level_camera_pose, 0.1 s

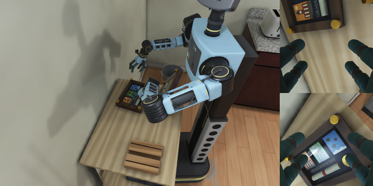R -52 910 1109, -40 92 -2, 81 36 47, 59, tips 19 -38 131, 19 37 131, -19 38 131, -19 -37 131. L -16 910 789, -31 91 27, 76 41 -50, 59, tips 19 38 131, 19 -38 131, -19 -37 131, -19 37 131. Base. Camera 1089, -2 73 68, 100 2 0
R487727527460592498581536547059t500500500i500500500m500500500r500500500 L496727447469591527576541450059t500500500i500500500m500500500r500500500 B500500500

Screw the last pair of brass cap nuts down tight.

done
